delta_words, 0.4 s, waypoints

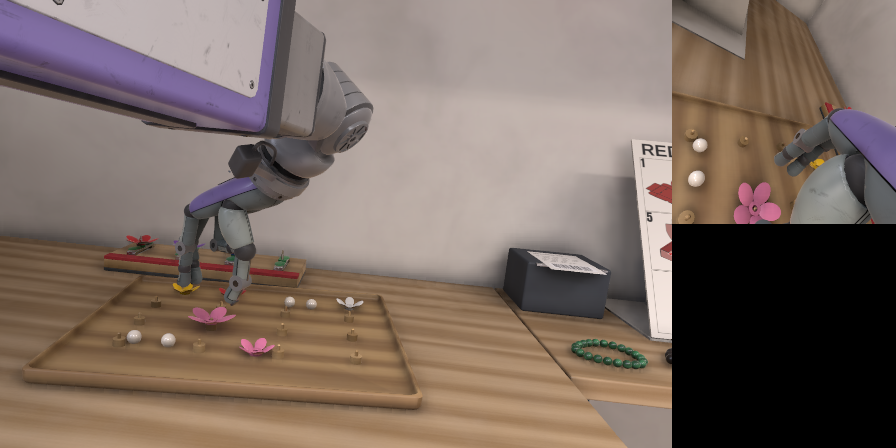R -122 167 558, -6 100 4, -83 -7 56, 50, tips 15 15 122, 23 81 123, 6 80 123, -8 31 78, -18 32 70. Base. Camera 225, 1 16 99, 100 -9 0

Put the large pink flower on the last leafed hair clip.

R down 32 away 1 tipright 1t500500500m500500500r500500499l500500501 B500500500
